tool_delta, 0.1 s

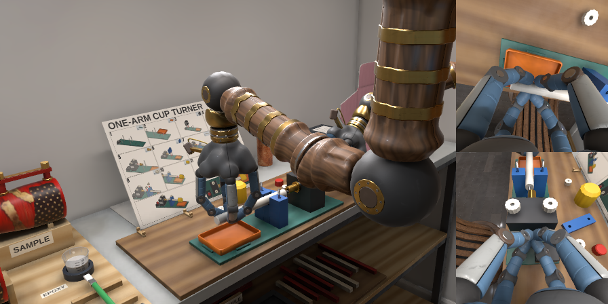R 222 435 1023, -66 58 -48, -9 58 81, 1, tips 0 -9 179, 11 3 180, -2 11 179, -14 0 179. L -19 431 834, 1 100 1, -13 -1 99, 17, tips 0 20 173, 18 9 173, -1 -17 173, -15 -10 171. Base. Camera 515, -2 32 95, 100 5 0

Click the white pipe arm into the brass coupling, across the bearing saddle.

R500500500500500500499t500532476i455500461m500455461r545499462 L499499499500500495485t497471477i461473466m517540462r533529472 B500500500
